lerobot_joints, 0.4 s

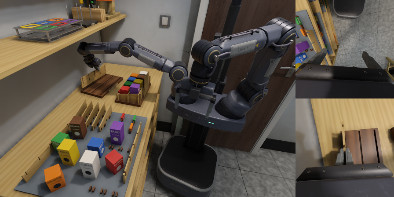R joints 72 51 -14 29 -23 85 -81, 86 -825 105, -51 -5 -86, -9 100 0, 5. L joints -41 36 -4 74 -14 83 41, 445 -33 268, 0 0 -100, 0 100 0, 110. Torso joints 498. Base. Camera 974 21 655, -75 -34 -57, -45 89 5
{"right_j1.pos": 72.1, "right_j2.pos": 50.8, "right_j3.pos": -14.3, "right_j4.pos": 28.7, "right_j5.pos": -23.4, "right_j6.pos": 85.3, "right_j7.pos": -80.8, "right_grip.pos": 5, "left_j1.pos": -41.0, "left_j2.pos": 36.1, "left_j3.pos": -3.5, "left_j4.pos": 74.0, "left_j5.pos": -13.7, "left_j6.pos": 82.7, "left_j7.pos": 41.2, "left_grip.pos": 100, "t1.pos": 498.4, "forward.pos": 0.0, "left.pos": 0.0, "turn_left.pos": 0.0}

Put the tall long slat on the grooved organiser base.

{"right_j1.pos": 72.0, "right_j2.pos": 50.7, "right_j3.pos": -14.4, "right_j4.pos": 30.1, "right_j5.pos": -23.4, "right_j6.pos": 84.2, "right_j7.pos": -80.2, "right_grip.pos": 0, "left_j1.pos": -41.0, "left_j2.pos": 36.1, "left_j3.pos": -3.5, "left_j4.pos": 74.1, "left_j5.pos": -13.7, "left_j6.pos": 82.7, "left_j7.pos": 41.2, "left_grip.pos": 100, "t1.pos": 498.5, "forward.pos": 0.0, "left.pos": 0.0, "turn_left.pos": 0.0}
